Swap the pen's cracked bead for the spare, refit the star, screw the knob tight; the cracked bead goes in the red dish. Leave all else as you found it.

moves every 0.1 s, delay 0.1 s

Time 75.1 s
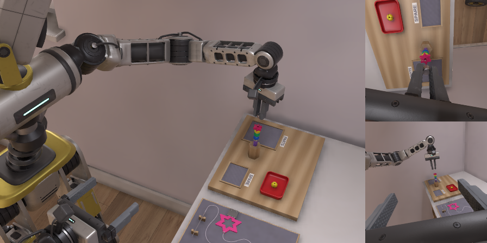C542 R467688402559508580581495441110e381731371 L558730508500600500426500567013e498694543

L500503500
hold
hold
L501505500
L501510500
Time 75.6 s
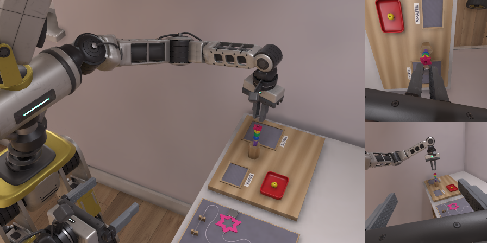C542 R467688402559508580581495441110e381731371 L558731507500600500424500565013e498694543

L500512499
L500511499500499500500
L500509500
L500507500
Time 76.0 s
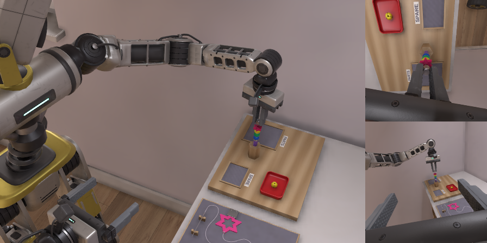C542 R467688402559508580581495441110e381731371 L559736507500600500424500565013e498696543

L500505500
L500505500
hold
hold
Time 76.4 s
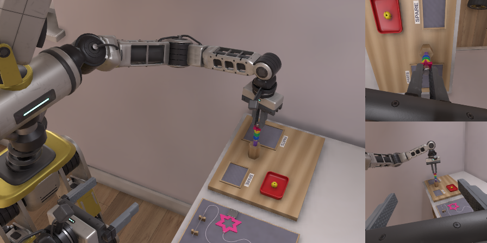C542 R467688402559508580581495441110e381731371 L559738507500600500424500565013e498697544

hold
L500501500500525500500
L500501500500549500500
L500501500500559500500
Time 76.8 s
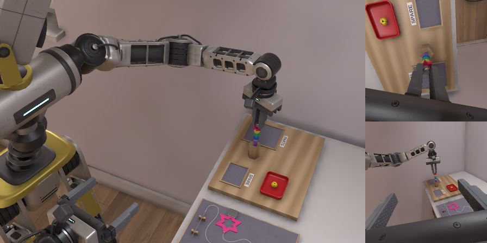C542 R467688402559508580581495441110e380731371 L558738507500600500441500581013e498696544

L500501500500559500500
L500501500500559500500
L500501500500559500500
L500501500500560500500
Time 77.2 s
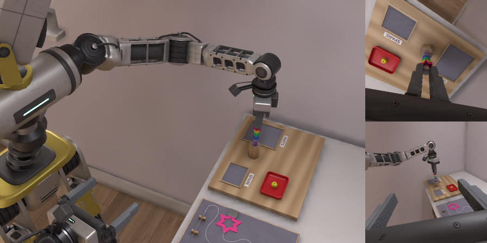C542 R467688402559508580581495441110e380731371 L558738508500600500524500597013e498695545

L500501500500560500500
L500501500500559500500
L500501500500559501500
L501501500500559501500
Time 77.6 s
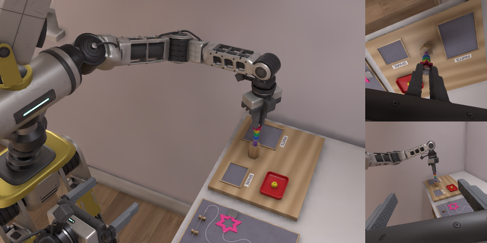C542 R467688402559508580581495441110e380731371 L558738508500600500590500543013e498693545

L500501499500559500500
L500501500500559500500
L500501500500560500500
L501501500500560500500
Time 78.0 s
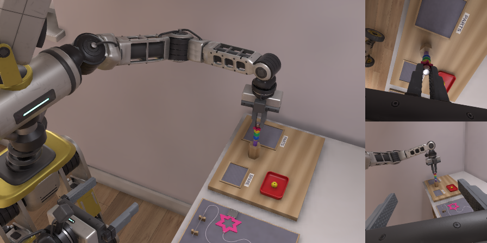C542 R466688402559508580581495441110e381731371 L558738507500600500591500459013e498692545

L501501500500559500500e500495502
L500501500500559500500
L500501500499559500500
L500501500499559500500
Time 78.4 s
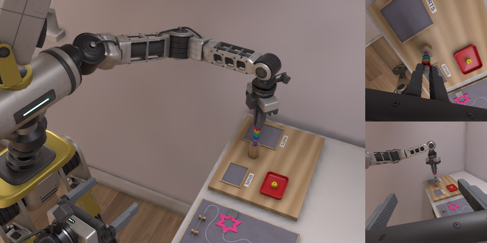C542 R467688402559508580581495441110e381731371 L558738508500600500527501404013e498690546

L501501500500555500500
L500501499500535500500
L500501499500514500500
hold
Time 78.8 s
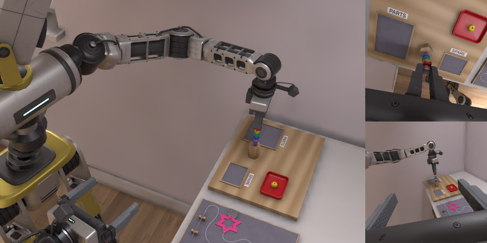C542 R467688402559508580581495441110e381731371 L558738507500600500464500407013e498690546

hold
L500501500500499500510
L500501500500499500508
hold
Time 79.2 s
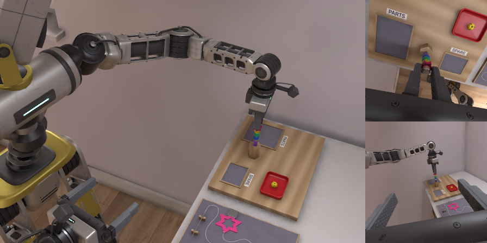C542 R467688402559508580581495441110e381731371 L558738507500600501464501407023e498690546

L500500500499500500500
L500500500499496500500
L501499500500475500500
L501499500500453500500
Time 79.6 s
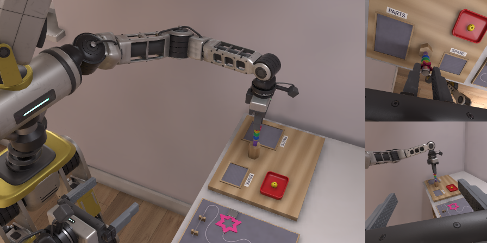C542 R467688402559508580581495441110e381731371 L558739507500600500470500405021e498690546

L500500500500443500500
L500500500500440500500
L500500500500440500500e500500500
L500500500500440500500
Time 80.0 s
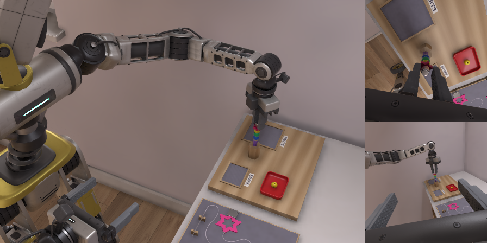C542 R467688402559508580581495441110e381731371 L558738507500600500551500414021e498691546

L500499500500440500500
L500500500500440500500
L500500500500440500500
L500500500500440500500
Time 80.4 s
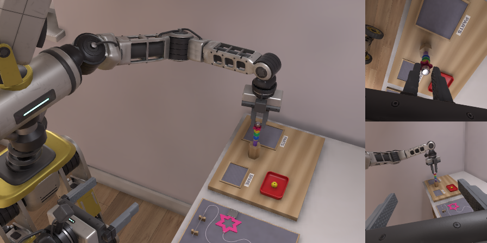C542 R467688402559508580581495441110e381731371 L559738508500600500599500485021e498692546

L500500500500440500500
L500500500500439500500
L500500500500439500500e500500500
L500500500500440500500
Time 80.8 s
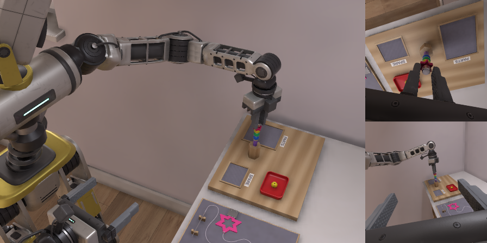C542 R467688402559508580581495441110e381731371 L558738507500600500574500568021e498694545

L500500500500440500500
L499500500500440500500
L500500500500440500500
L500500500499440500500
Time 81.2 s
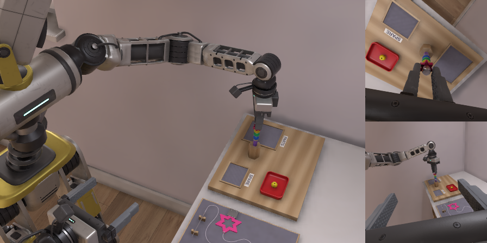C542 R467688402559508580581495441110e381731371 L558738508500600500494500600021e498694545

L500501500499440500500
L500500500500440500500
L500500500500440500500
L500500500500440500500e500503498
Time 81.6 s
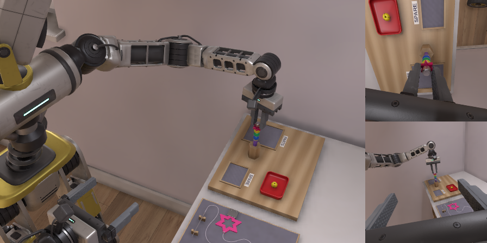C542 R467688402559508580581495441110e381731371 L558738507500600500419500559021e497697544

L500500500500440500500
L500500500500440500500
L500500500500440500500
L500500500500444500500
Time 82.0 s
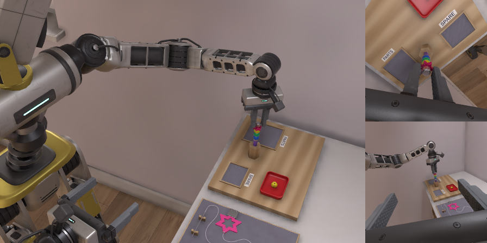C542 R467688402559508580581495441110e380731371 L558738507500600500403500474021e497699543

L500500500500464500500
hold
L500500500500498500500
hold
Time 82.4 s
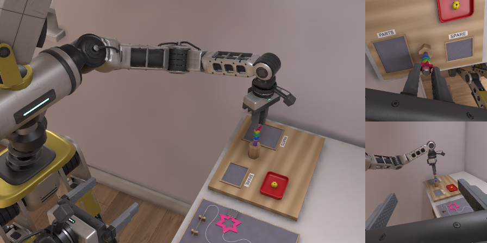C542 R467688402559508580581495441110e380731371 L558738507500600500423500436021e497701541

L500500500500500500489
hold
hold
L500500500500500500496
L500500500500504500500
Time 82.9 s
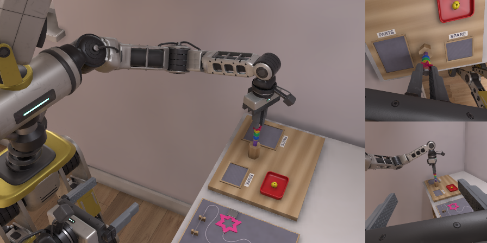C542 R467688402559508580581495441110e380731371 L558738507500600500423500436013e497701541

L500500500500525500496
L500500500500547500500
L500500500500558500500
L500500500500560500500e501491505
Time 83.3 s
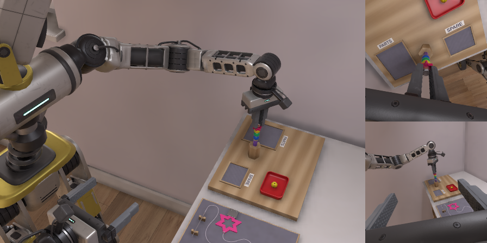C542 R467688402559508580581495441110e380731371 L558738507500600500406500467013e497700542

L500501500500560500500
L500501500500560500500
L500501500500560500500
L501501500500560500500
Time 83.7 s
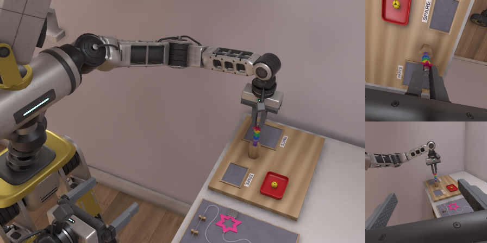C542 R467688402559508580581495441110e380731371 L558738508500600500415500552013e497697544

L501501500500560500500
L500500500500560500500
L500500499500560500500
L500500499500561500500
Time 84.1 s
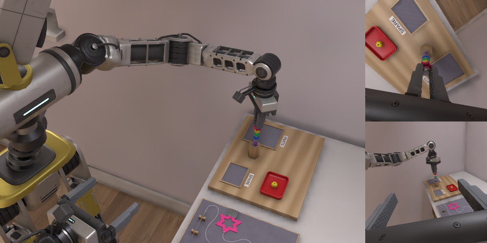C542 R467688402559508580581495441110e380731371 L558738508500600500486500599013e498695544

L500500499499561501500
L500500500499560501500
L500500500500560500500
L500500500500560500500
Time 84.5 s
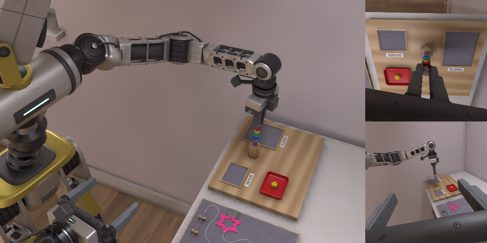C542 R467688402559508580581495441110e380731371 L558738508499600500568500573013e498694545

L500500500500560500500
L500500500500560500500
L500500500500560500500
L501500499499560500500e501493502
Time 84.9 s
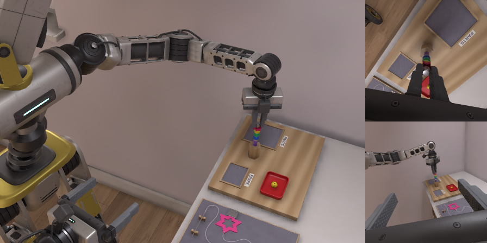C542 R467688402559508580581495441110e380731371 L558738508500600500600500493013e498692545

L501500500499560500500
L500500500500560500500
L500500500500560500500
L500500500500560500500
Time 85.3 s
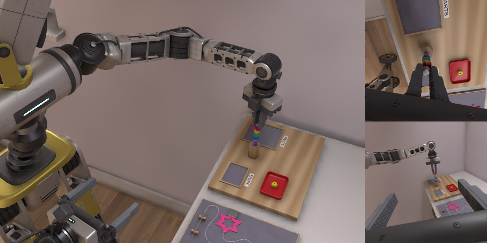C542 R467688402559508580581495441110e381731371 L558738508499600500558500418013e498690546

L500500500499560500500
L500500500499557500500
L500500499499536500500
L500500499500513500500
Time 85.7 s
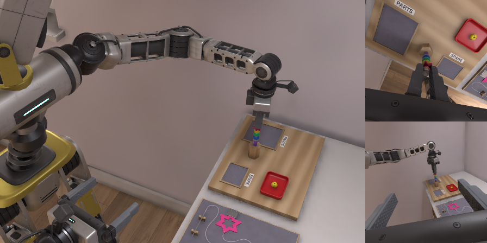C542 R467688402559508580581495441110e381731371 L558738508500600500475500403013e498690546

hold
hold
L500500500499500500510
L500500500499500500508
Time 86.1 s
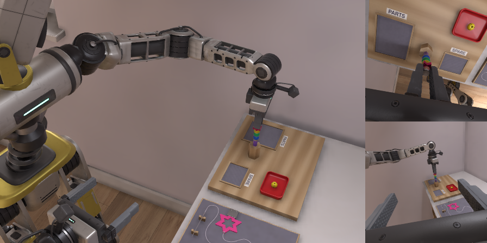C542 R467688402559508580581495441110e381731371 L558738507500600500464500407013e498690546

L500500500500500500500
hold
L500500500500496500500
L500500500500475500500
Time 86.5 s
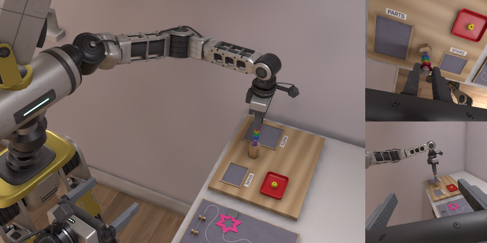C542 R467688402559508580581495441110e381731371 L558738507500600500463500407021e498690546

L500500500500453500500
L500500500500442500500
L500500501500440500500
L500500500500440500500
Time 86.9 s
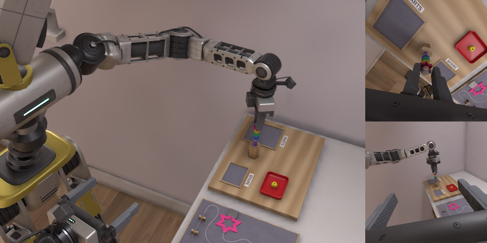C542 R467688402559508580581495441110e381731371 L558738507500600500520500402021e498691546

L500500500500440500500
L500500500500440500500e500500500
L500500500500440500500
L500500500500440500500
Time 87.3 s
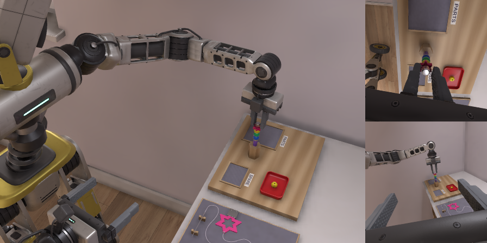C542 R467688402559508580581495441110e381731371 L558738507500600500589500453021e498691546

L500500500500440500500
L500500500500440500500
L500500500500440500500
L500500500500440500500
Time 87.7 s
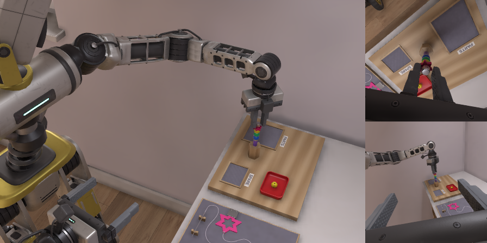C542 R467688402559508580581495441110e380731371 L558738508500600500592500539021e498693546

L500500500500440500500
L500500500500440500500e500500500
L500500500499440500500
L500500500499439500500
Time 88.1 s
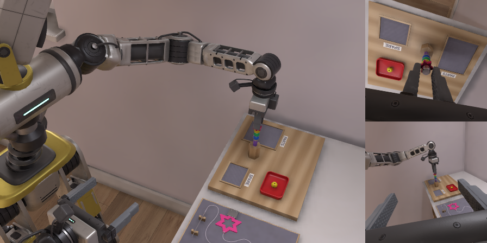C542 R467689402559508580581495441110e380731371 L558738507500600500528500596021e498694545

L500500500500440501500
L500500500500440501500
L500500500500440500500
L499500500500440500500
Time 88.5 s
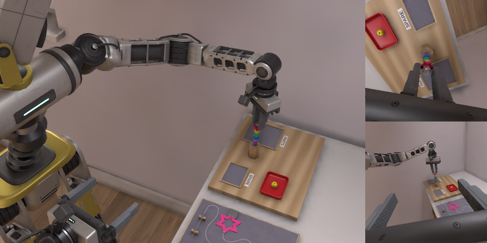C542 R467688402559508580581495441110e381731371 L559738507500600500443500582021e498696544

L500500500500440500500
L500501500500440500500
L500500500500440500500
L500500500500440500500e500504498
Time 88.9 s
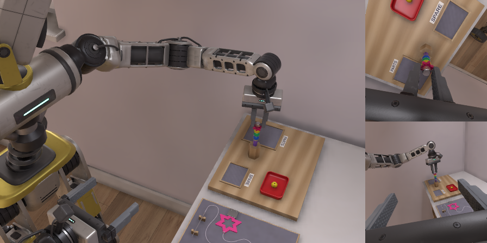C542 R467688402559508580581495441110e381731371 L558738508500600499400500507021e497698543

L500500499500444500500
L500500500500464500500
L500500500
L500500500500498500500
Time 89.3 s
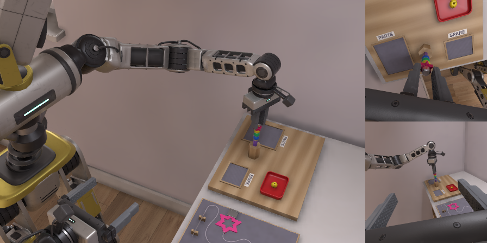C542 R467688402559508580581495441110e381731371 L558738507500600499422500438021e497700542

hold
L500500500
L500500500500500500488
hold
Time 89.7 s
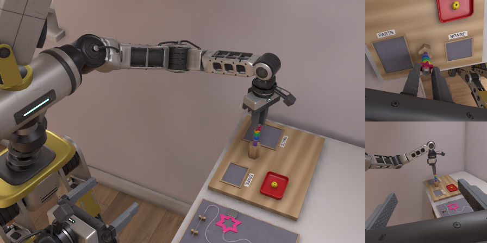C542 R467688402559508580581495441110e381731371 L558738507500600499423500436020e497700542

hold
hold
L500500500500504500500
L500500500500525500500
L500500500500547500500
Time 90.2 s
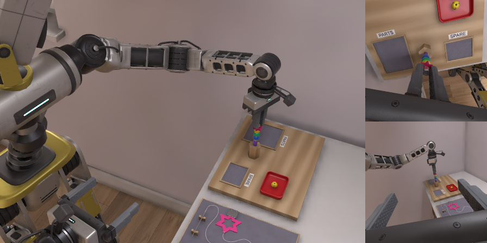C542 R467688402559508580581495441110e381731371 L558738507500600499422500438013e497700542

L500500500500558500500
L500500500500560500500
L500500500500560499500
L501500500500560499500
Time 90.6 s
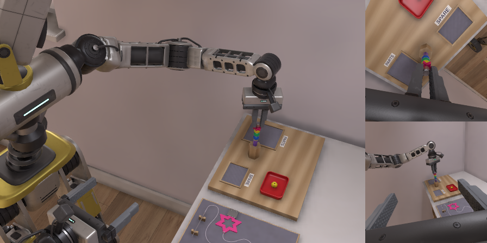C542 R467688402559508580581495441110e381731371 L558738507499600500401499510013e497698543

L501500500500560500500
L501500500500560500500e501492503
L500500500500560500500
L500500500500560500500
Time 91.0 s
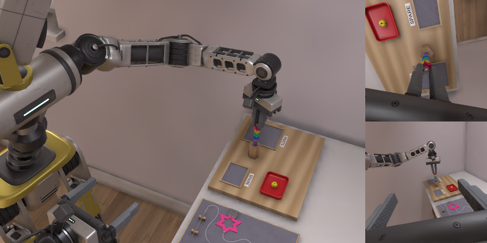C542 R467688402559508580581495441110e381731371 L558738508500600500445500584013e498696544

L500500500500560500500
L500500500500560500500
L500500499500560500500
L500500499500561500500
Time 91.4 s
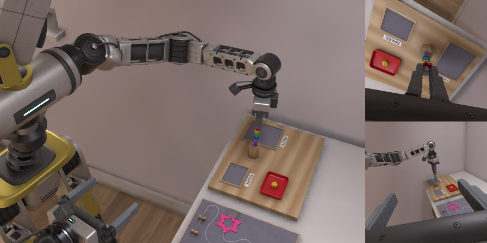C542 R467688402559508580581495441110e381731371 L558738508500600500530500595013e498694545

L500500500500561500500
L500500500500560500500
L500500500500560500500
L500500500500560500500
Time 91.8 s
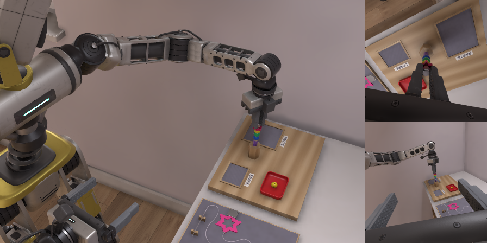C542 R467688402559508580581495441110e381731371 L558738508500600500593500536013e498693545

L500500500500560500500
L500500500500560500500
L500500499500560500500
L500500499500560500500
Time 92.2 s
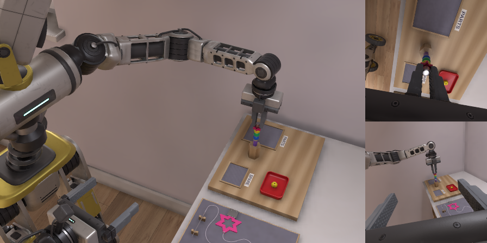C542 R467688402559508580581495441110e381731371 L558738508500600500587500451013e498692546

L500500500500560500500e501493502
L500500500500560500500
L500500500500560500500
L500500500500557500500
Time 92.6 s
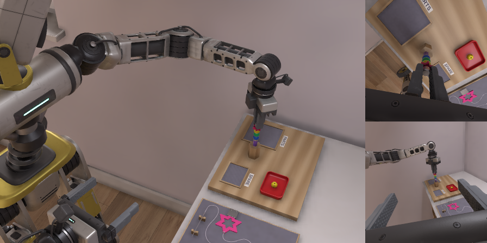C542 R467688402559508580581495441110e381731371 L558738508500600500517500401013e498690546

L501500500499536500500
L501500500499513500500
hold
L500500499500500500500
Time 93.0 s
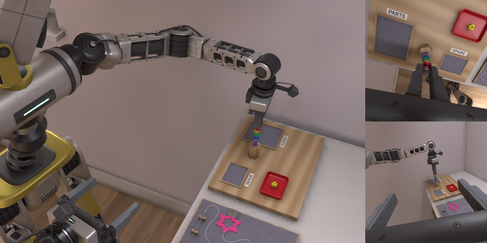C542 R467688402559508580581495441110e381731371 L558738508500600500464500407013e498689547

L500500499500500500510
L500500500500500500508
hold
hold
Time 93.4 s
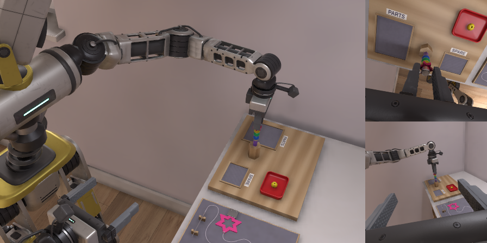C542 R467688402559508580581495441110e381731371 L558738507500600500463500407021e498689546

L500500500500496500500
L500500500500475500500
L500500500500453500500
L500500500500442500500
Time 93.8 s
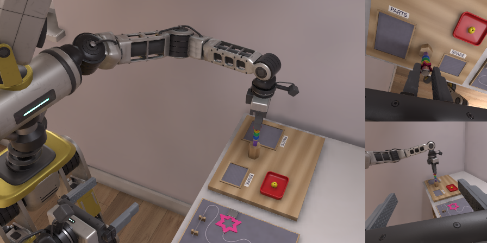C542 R467688402559508580581495441110e381731371 L558738508500600500478500403021e498690546

L499500500500440500500
L499500500500440500500
L500499500500440500500
L500500500500440500500
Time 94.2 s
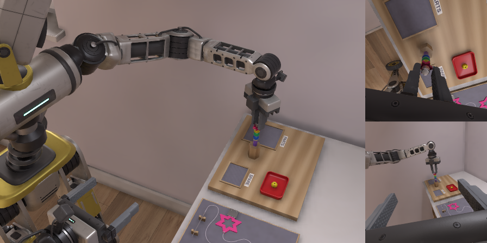C542 R467688402559508580581495441110e381731371 L558738507500600500560500420021e498691546

L500500500500440500500
L500500500500440500500e500500500
L500500500500440500500
L500500500500440500500
